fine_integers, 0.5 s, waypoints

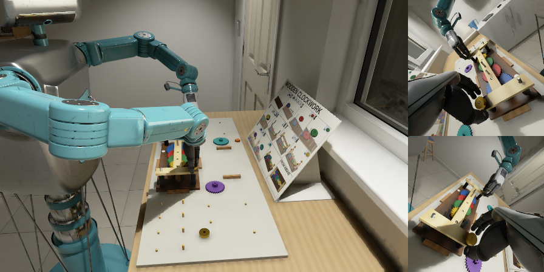R 488 -134 95, 0 -1 -100, 16 99 -1, 37, tips 15 21 124, 24 73 125, 7 73 125. L 487 137 94, 0 1 -100, -20 98 1, 37, tips 15 -20 125, 24 -73 125, 7 -73 125. Base. Camera 480 -863 564, 5 89 -45, 100 -6 -1
48804,-13378,9545,2540,31290,-143,3705,1483,2075,12450,2412,7290,12539,675,7271,12546,48665,13682,9447,-3137,31245,142,3734,1527,-2044,12459,2393,-7282,12509,676,-7273,12507,0,0,0

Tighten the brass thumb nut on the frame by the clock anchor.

48729,-13348,9487,-6667,30693,8,3756,1466,2090,12449,2412,7297,12536,677,7278,12542,48518,13709,9468,-11962,29142,56,3765,1579,-2044,12460,2399,-7373,12537,673,-7198,12494,2,8,0
